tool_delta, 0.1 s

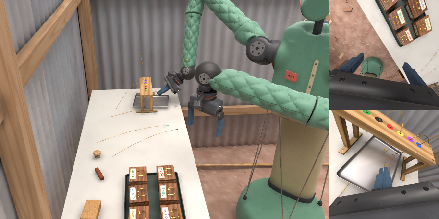R -27 888 1795, -79 61 -6, -46 -51 73, 0. L 146 648 1032, 0 100 0, -76 0 65, 110. Camera 1740, 0 49 87, 100 0 0

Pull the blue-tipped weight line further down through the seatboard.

R500500500501500548500 L500500500500500500500
